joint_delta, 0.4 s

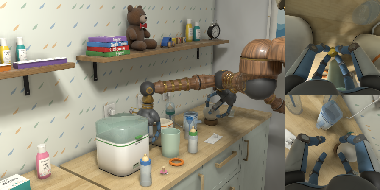R joints 63 43 -80 135 35 -94 119, 645 -172 981, 59 21 -78, 33 -94 0, 71, tips 0 -46 179, 44 0 179, 0 45 179, -45 0 179. L joints -39 82 95 106 -81 -87 87, 650 356 915, 0 1 -100, 90 -43 0, 28, tips 0 25 178, 24 0 178, 0 -23 177, -24 0 178. Torso joints 316. Base. Camera -605 1354 1561, 77 -59 -24, -61 -79 -2

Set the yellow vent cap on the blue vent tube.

R360664609340632477405502t500499501i502500501m500502501r499500501 L453558420551421438327485t500478487i467500478m500532479r533500479 B500500500
